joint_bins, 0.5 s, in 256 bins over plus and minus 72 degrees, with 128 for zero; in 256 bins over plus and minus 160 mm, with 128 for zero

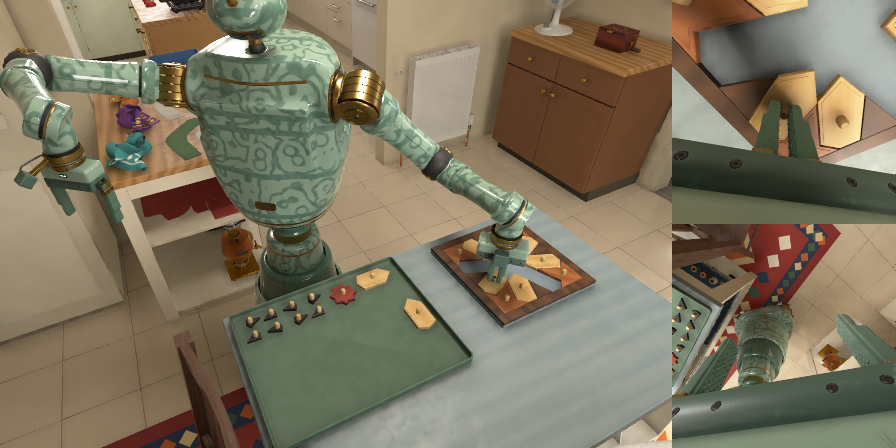R joints 125 51 -111 110 -105 104 -158, 424 -249 1120, 0 0 -100, 0 -100 0, 110. L joints -26 32 53 101 89 -126 4, 149 607 840, 0 -1 -100, 10 99 -1, 11. Torso joints 357. Base. Camera 998 463 1670, -74 -23 -63, -26 96 -5

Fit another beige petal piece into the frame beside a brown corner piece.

128 128 128 128 128 128 128 255 129 128 127 127 127 129 127 55 128 128 128 128
